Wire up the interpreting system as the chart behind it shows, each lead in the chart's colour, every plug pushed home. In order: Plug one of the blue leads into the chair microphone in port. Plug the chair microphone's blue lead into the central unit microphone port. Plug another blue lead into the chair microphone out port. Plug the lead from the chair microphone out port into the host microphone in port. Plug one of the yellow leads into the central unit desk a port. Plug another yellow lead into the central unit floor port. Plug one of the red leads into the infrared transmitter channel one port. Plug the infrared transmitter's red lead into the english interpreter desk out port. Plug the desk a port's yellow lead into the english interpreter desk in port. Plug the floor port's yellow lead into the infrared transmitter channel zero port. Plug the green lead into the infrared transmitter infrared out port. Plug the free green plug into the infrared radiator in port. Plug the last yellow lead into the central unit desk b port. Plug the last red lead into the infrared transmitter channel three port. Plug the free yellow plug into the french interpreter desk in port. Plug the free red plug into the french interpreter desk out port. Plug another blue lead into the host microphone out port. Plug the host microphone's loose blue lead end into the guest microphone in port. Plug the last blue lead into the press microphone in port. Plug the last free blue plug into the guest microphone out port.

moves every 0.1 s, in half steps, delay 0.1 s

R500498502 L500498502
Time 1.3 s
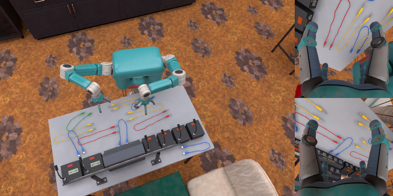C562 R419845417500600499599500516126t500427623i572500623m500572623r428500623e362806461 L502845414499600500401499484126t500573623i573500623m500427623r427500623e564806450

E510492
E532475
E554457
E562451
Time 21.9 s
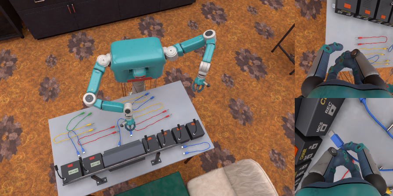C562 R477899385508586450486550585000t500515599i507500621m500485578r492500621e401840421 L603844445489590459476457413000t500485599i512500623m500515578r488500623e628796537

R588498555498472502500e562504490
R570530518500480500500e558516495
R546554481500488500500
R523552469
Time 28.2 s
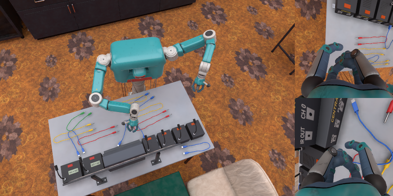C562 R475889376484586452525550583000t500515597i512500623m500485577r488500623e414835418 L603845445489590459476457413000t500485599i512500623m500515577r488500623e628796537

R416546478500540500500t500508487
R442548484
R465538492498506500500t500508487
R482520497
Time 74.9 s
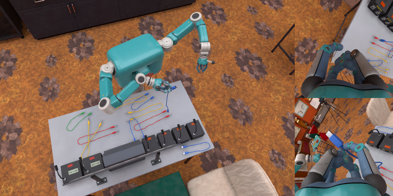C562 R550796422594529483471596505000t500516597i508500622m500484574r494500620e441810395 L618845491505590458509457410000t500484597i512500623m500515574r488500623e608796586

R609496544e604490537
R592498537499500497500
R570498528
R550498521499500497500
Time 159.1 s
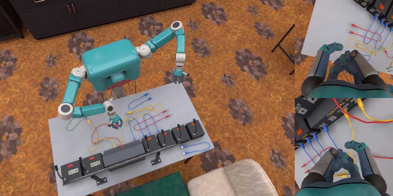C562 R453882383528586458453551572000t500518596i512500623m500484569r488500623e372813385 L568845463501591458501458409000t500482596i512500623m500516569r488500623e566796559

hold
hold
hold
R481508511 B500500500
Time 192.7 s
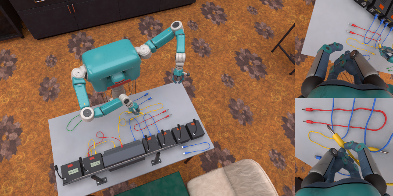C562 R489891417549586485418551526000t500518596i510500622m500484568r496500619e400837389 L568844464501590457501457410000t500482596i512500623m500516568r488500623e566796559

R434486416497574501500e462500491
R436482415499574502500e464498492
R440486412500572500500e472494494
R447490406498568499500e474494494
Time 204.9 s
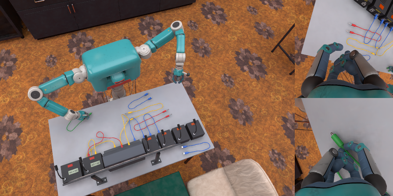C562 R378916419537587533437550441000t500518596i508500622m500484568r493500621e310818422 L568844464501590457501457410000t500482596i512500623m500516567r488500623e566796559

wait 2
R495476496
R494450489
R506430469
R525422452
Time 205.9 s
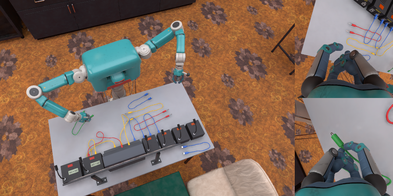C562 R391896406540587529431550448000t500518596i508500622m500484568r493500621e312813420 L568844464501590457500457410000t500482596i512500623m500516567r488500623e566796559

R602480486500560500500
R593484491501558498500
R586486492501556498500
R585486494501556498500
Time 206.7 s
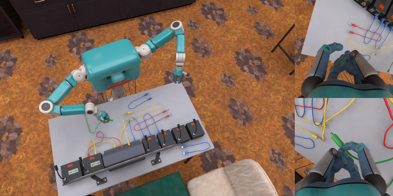C562 R432889400550586489416551518000t500518596i508500622m500484568r493500621e331832400 L567844464501590457500457410000t500482595i512500623m500516567r488500623e566795560

R621480488499576497500
R620482486499576497500e681554468
R618484478499576497500e681532486
R610490463498572499500
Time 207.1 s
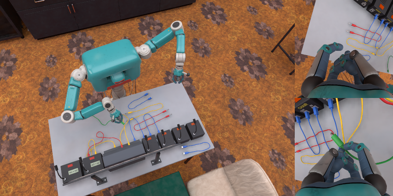C562 R458886396538585463439553559000t500518596i508500622m500484568r493500621e366848389 L568844464501590457501457410000t500482596i512500623m500516567r488500623e566795559

R599500445498566499500
R578508428498550499500e596486512
R554512419498528499500
R533510425500512500500
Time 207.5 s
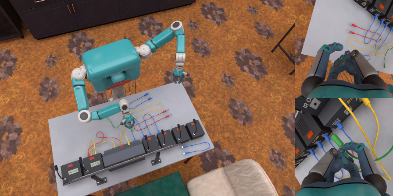C562 R477886382519584450469554579000t500518596i508500622m500484568r493500621e395849391 L568845464501590457501457410000t500482596i512500623m500516567r488500623e566796560

R520510443
R512506466
R504500486
hold
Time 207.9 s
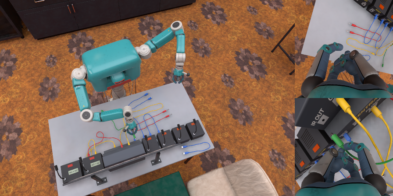C562 R481889371517585450471553580000t500518596i508500622m500484568r493500621e400847392 L568844464501590457501457410000t500482596i512500623m500516567r488500623e566796560

R499496502499500497500
hold
hold
hold
hold
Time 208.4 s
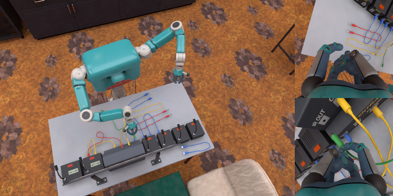C562 R481889371518584449472554579000t500518596i508500622m500484568r493500621e399847392 L568844464501590457501457410000t500482596i512500623m500516567r488500623e566796559

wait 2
R504500486501506503500
R510502469503510504500
R514500467504508502500
R511498472502504501500
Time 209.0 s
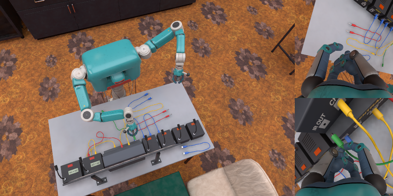C562 R482889368515585450474553581000t500518596i508500622m500484568r493500621e402846392 L568844464501590457500457410000t500482596i512500623m500516567r488500623e566796559

R505498485500502500500
hold
hold
hold
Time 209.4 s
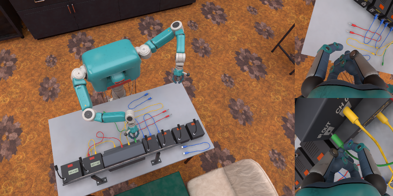C562 R484889364514586450476552582000t500518596i508500622m500484568r493500621e404845393 L568844464501590457501457410000t500482596i512500623m500516567r488500623e566796559

hold
R499498497498500499500
R502498496496502498500
R503496495
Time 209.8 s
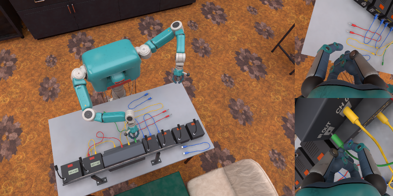C562 R484889364514585450476552582000t500518596i508500622m500484568r493500621e404845393 L568844464501590457501457410000t500482595i512500623m500516567r488500623e566796559

R503496495
R502496492
R502496492
R502496492
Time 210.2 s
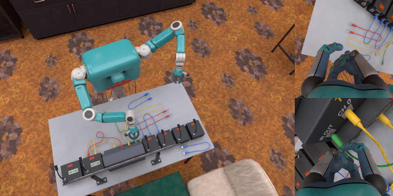C562 R484890362514585449477553581000t500518596i508500622m500484568r493500621e404845393 L568844464501590457501457410000t500482596i512500623m500516567r488500623e566796559

R502498492
R502498492
hold
hold
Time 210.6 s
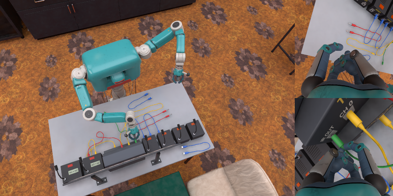C562 R485890362514585449477553582000t500518596i508500622m500484568r494500621e405845393 L568844464501590457500457410000t500482596i512500623m500516567r488500623e566796559

hold
R503496488
R504496482
R506496478
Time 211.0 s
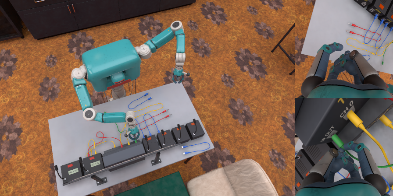C562 R485889361514585449477553582000t500518596i509500622m500484568r494500621e405845393 L567844464501590457500457410000t500482596i512500623m500516567r488500623e566796559

R505498476
R505498476
R505496471
R506498469
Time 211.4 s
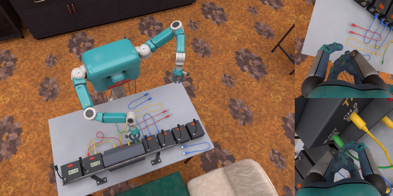C562 R486889360514585450476552582000t500518596i510500622m500484568r495500620e406844394 L567844465501590457500457410000t500482596i512500623m500516567r488500623e566796559

R505496471
R501496478
R498496486
R495496491
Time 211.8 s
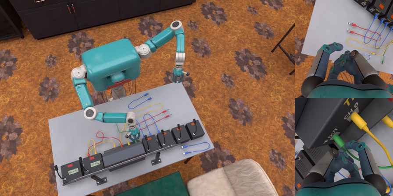C562 R486889360514585450476552582000t500518596i511500622m500484568r496500619e407844394 L567844465501590457500457410000t500482595i512500623m500516567r488500623e566796560

R495498497
R496498498
R496498498r509500495
R496498498500500500500i491500495
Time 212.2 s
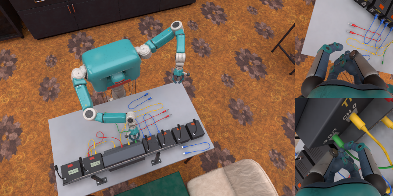C562 R486889360514585449477553581000t500518596i509500622m500484568r495500621e406845393 L568844464501590457501457410000t500482596i512500623m500516567r488500623e566796559

Rr510500494
Ri504500500r493500501
Ri507500500r493500500
hold
Ri505500500r492500500
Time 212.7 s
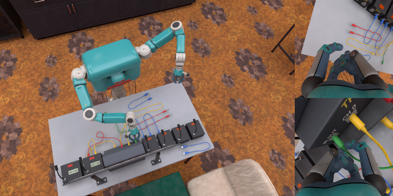C562 R485889360514585449477553581000t500518596i513500621m500484568r490500621e405845393 L568844464501590457501457410000t500482595i512500623m500516567r488500623e566796559

Ri500500501r497500502
Ri497500501r500500502
Ri496500501r503500501
Rr502500501
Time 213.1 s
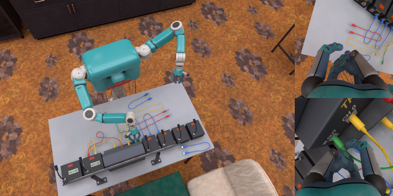C562 R485889360514585449477553581000t500518596i514500623m500484568r486500622e405845393 L568844464501590457501457410000t500482596i512500623m500516567r488500623e566796559

hold
hold
R496474514r501500500
R488452530500496500500
R472448546500478500500
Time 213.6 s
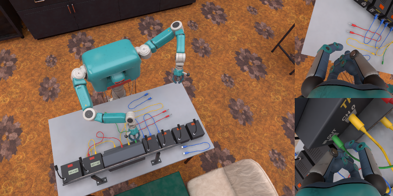C562 R485888361514585449477553582000t500518596i512500623m500484568r488500623e405844393 L568844464501590457501457410000t500482596i512500623m500516567r488500623e566796559

R457458555500456500500m500500507
R452474550500438500500
R458488542502428501500
R461498537502422501500
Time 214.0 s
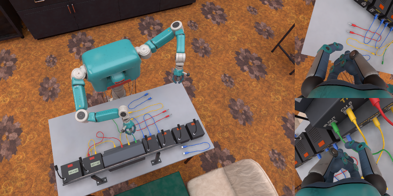C562 R478879371529585455454553571000t500518596i512500623m500484568r489500623e391842388 L568844464501590457500457410000t500482595i512500623m500516567r488500623e566796559

R462500533503422499500
R461502530502422501500
R463504531500422500500
R465504532500420500500
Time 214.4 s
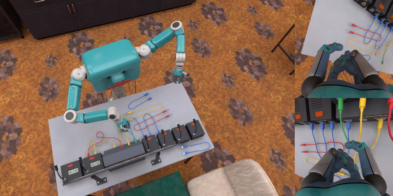C562 R470880379548585479422552535000t500518596i512500623m500484568r489500623e372841387 L567844464501590457500457410000t500482596i512500623m500516567r488500623e566796559

R463506531500420500500
R464504529500422500500
R464504529500422500500
R465504532500420500500
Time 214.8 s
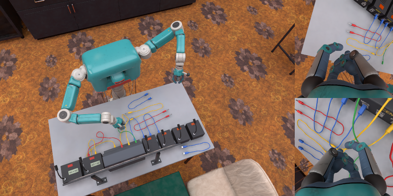C562 R462881386551585508416552486000t500518596i512500623m500484567r489500623e362839388 L568844464501590457500457410000t500482595i512500623m500516567r488500623e566796559

R465506532500420500500
R467506533500420500500
R467504533498420499500
R467504533498420499500
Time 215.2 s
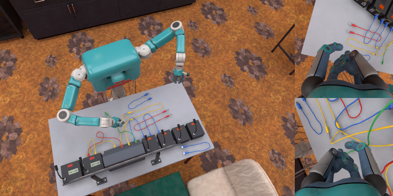C562 R454883394538586535438552442000t500518596i512500623m500484568r489500623e363841388 L568844464501590457500457410000t500482596i512500623m500516567r488500623e566796559

R467506533497422501500
R467508533497422501500
R469510534500420500500
R469512532500420500500
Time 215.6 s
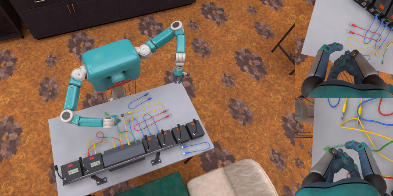C562 R446885401512586549481551416000t500518596i512500623m500484568r489500623e369841387 L568844464501590457501457410000t500482596i512500623m500516567r488500623e566796559

R469514532498422499500
R469520534498422499500e529496498
R468526536500426500500e530486497
R462542538500440500500e515500501
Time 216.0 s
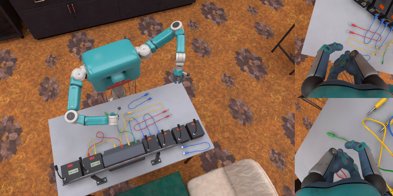C562 R439889408483587547531550419000t500518596i512500623m500484568r489500623e376842387 L568844464501590457501457410000t500482595i512500623m500516567r488500623e566796559

R462556539500456500500
R467554533500476500500
R476542522
R488522512
